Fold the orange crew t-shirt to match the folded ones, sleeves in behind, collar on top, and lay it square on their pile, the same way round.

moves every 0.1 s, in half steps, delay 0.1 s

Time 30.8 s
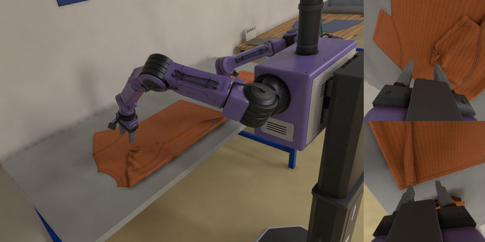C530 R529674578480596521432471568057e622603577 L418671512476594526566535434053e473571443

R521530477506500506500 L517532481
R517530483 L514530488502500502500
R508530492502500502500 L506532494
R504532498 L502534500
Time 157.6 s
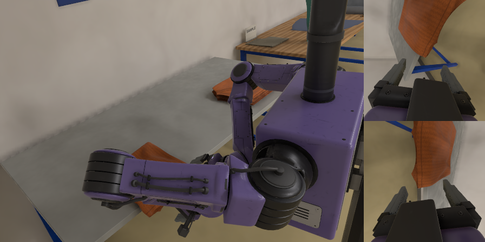C530 R494679451434555551449417524094e546607494 L463678413433555550552583479092e454588350

R493532514519512535500 L475534517517514535500
R493532514519512533500 L477534517517514535500e514554554
R493530514519510533500 L479534515517514533500e518552555
R494528512517510531500 L481532515517512533500e522552557
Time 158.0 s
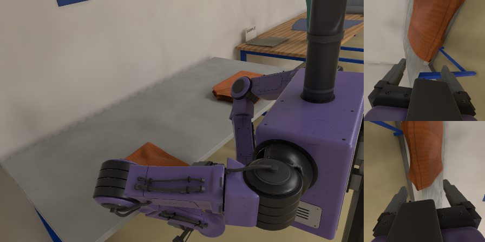C530 R492685454428532562471405515094e546623488 L458685416427532561529595486092e456601360

R496528512517508529500 L482530513515510529500e524550551
R496524510515508527500 L484526513513510528500e524550541
R496522508513506524500 L486524511511508524500e523546535
R496518506511506520500 L488520508511508520500e519536527
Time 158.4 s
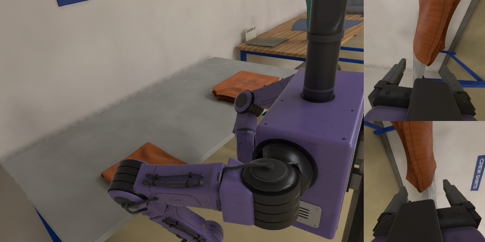C530 R491690456428513568489401507094e549633483 L455690419428513568512599493092e459609367

R498514506509504516500 L492514508509506516500e517530521
R500510504 L494510504e510520512
R500504502502502504500 Le506512506
L498502500500500502500
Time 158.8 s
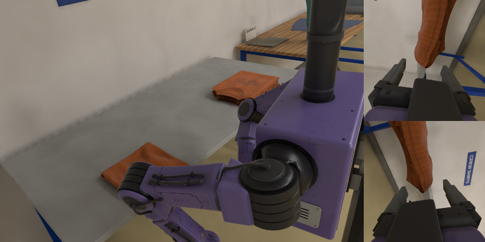C530 R490692457429504570497400503094e550637481 L454692420429504570503600498092e462613370

hold
hold
R498504502 L500504504
R494508506 L498508508e509502516
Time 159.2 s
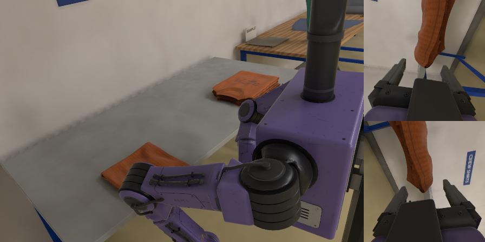C530 R490692457429504570497400503094e550638480 L453692420429503570502600498092e462613370

R490512510 L496512512e515502527
R488514512 L493514516e517500531
R487514514 L491514518e517502529
R485512517 L487512518e519500531
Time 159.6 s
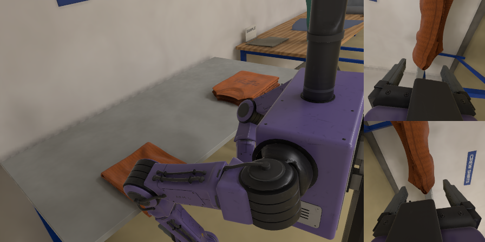C530 R489695459429504570497400503094e549637480 L452695422429503570502600498092e464614375

R481508521 L483506521e519492533
R475502525 L477502525e526486543
R469500533 L469500533e530482547
R463500537500500500500 L463500539e528486541
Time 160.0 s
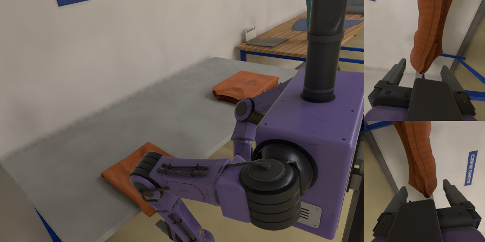C530 R485696463429504570497400503094e546634479 L449696426429503571502600498092e468612381

R460500543 L460498543e523486533
R460500543 L460500543
R459498541 L461498541
R465500537 L465500537
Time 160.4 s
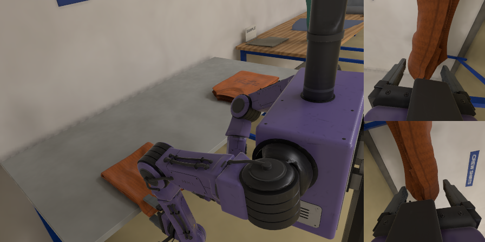C530 R479696469429503570498400502094e543630479 L443696433429503570502600498092e471611385

R471500529 L471498529
R481498521 L481498521
R488496510e486482495 L488496510
R496492504e486482495 L496492504
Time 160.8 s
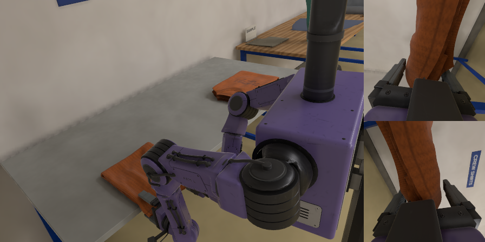C530 R474695474429503570498400502094e540627478 L438695438429503570502600498092e473610388

R500486500 L500488500
R502484498 L502484498
R504484496 L504484496
R506484494 L506484494
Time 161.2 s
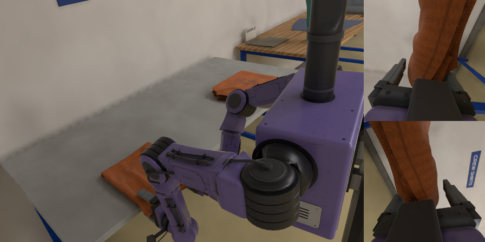C530 R474693474429504570498400502094e539624479 L438693438429504570503600498092e473608388

R512484490 L510484490
R514484488 L513484486
R515484485 L515484483
R515484483 L515484485
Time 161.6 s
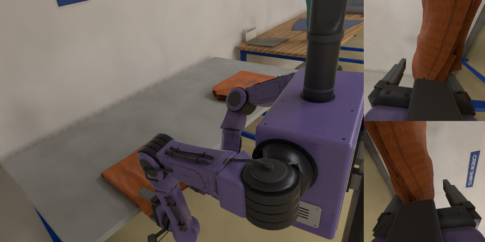C530 R476691473429504570497400503094e540623480 L440691436429504570503600497092e472606387

R513486484 L515486485
R511486486 L512486488
R510486492 L508484490
R506484494500500500492 L506484494500500500494
